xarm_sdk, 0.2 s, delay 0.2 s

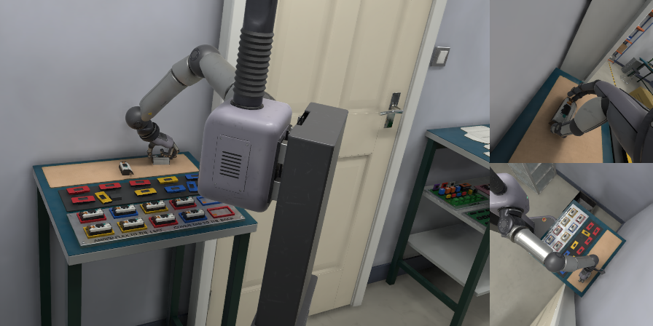R 433 -480 877, 20 -29 -94, -81 -58 0, 58, tips 13 4 105, 20 75 106, 5 74 105, -8 34 55. Base. Camera -201 1023 1626, 21 -89 -41, -95 -28 13
arm.set_servo_cartesian([433.3, -479.9, 877.1, 180.0, -20.6, -54.5])
arm.set_gripper_position(608)
arm.move_thumb(12.7, 4.1, 104.5)
arm.move_index(20.3, 74.7, 105.6)
arm.move_middle(5.4, 73.9, 105.2)
arm.move_ring(-8.2, 34.0, 55.1)
base.move(0.0, 0.0, 0.0)

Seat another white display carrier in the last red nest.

arm.set_servo_cartesian([433.4, -479.7, 871.4, 180.0, -20.6, -54.5])
arm.set_gripper_position(413)
arm.move_thumb(12.7, 6.9, 104.5)
arm.move_index(20.3, 70.8, 105.6)
arm.move_middle(4.9, 71.7, 105.2)
arm.move_ring(-8.2, 33.8, 54.5)
base.move(0.0, 0.1, 0.0)
